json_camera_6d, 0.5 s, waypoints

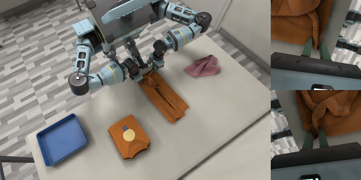R 30 -71 1120, 28 36 89, 52 72 -46, 17. L 137 -146 1147, -8 58 81, -51 -72 47, 22. Base. Camera 999, -7 -43 -90
{"right": {"position": [0.030, -0.071, 1.120], "rotation": [0.805, -0.593, -0.019, 0.521, 0.722, -0.456], "gripper": 0.017}, "left": {"position": [0.137, -0.146, 1.147], "rotation": [-0.857, 0.377, -0.351, -0.509, -0.723, 0.467], "gripper": 0.022}, "base": [0.000, 0.000, 0.000]}

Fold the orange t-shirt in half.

{"right": {"position": [0.030, -0.070, 1.122], "rotation": [0.806, -0.592, -0.016, 0.522, 0.724, -0.451], "gripper": 0.009}, "left": {"position": [0.137, -0.145, 1.148], "rotation": [-0.857, 0.377, -0.351, -0.509, -0.722, 0.468], "gripper": 0.012}, "base": [0.000, 0.000, 0.000]}
